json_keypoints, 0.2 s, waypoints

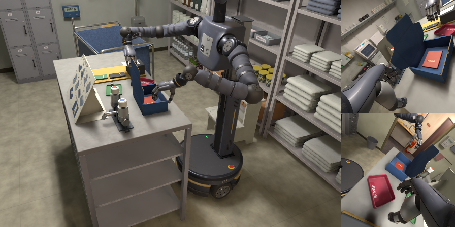R 512 -264 974, 0 2 -100, 2 100 2, 68, tips 15 8 125, 21 91 126, 4 91 126, -12 93 122, -28 94 107. L 497 272 1007, 14 -11 -98, -78 59 -18, 52, tips 15 -13 124, 21 -80 126, 3 -81 125, -13 -81 122, -27 -83 109. Base. Camera 942 1463 1748, -32 -77 -55, -93 37 2
{"right": {"points": [512.2, -266.9, 1094.1, 511.4, -308.2, 973.2, 513.4, -220.5, 975.0], "thumb": [15.0, 8.2, 125.3], "index": [21.0, 90.9, 126.2], "middle": [4.1, 91.0, 125.6], "ring": [-12.5, 93.2, 121.7], "little": [-27.8, 94.1, 107.4]}, "left": {"points": [480.1, 285.2, 1124.7, 468.7, 293.4, 1000.2, 525.5, 250.4, 1013.2], "thumb": [14.8, -12.9, 124.2], "index": [20.6, -80.2, 125.6], "middle": [3.5, -80.5, 125.1], "ring": [-12.7, -80.9, 121.7], "little": [-27.3, -82.9, 109.3]}, "base": [0.0, 0.0, 0.000]}

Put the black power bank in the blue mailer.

{"right": {"points": [540.5, -310.2, 1094.2, 539.8, -356.0, 973.4, 541.0, -260.4, 975.0], "thumb": [15.1, 1.8, 124.7], "index": [21.0, 93.1, 125.9], "middle": [3.9, 91.9, 125.6], "ring": [-12.5, 93.0, 121.7], "little": [-27.9, 94.1, 107.6]}, "left": {"points": [480.6, 285.5, 1124.4, 469.2, 293.6, 999.8, 525.8, 250.7, 1012.8], "thumb": [14.9, -12.8, 124.1], "index": [20.6, -80.4, 125.6], "middle": [3.5, -80.6, 125.0], "ring": [-12.7, -81.0, 121.7], "little": [-27.3, -83.0, 109.3]}}
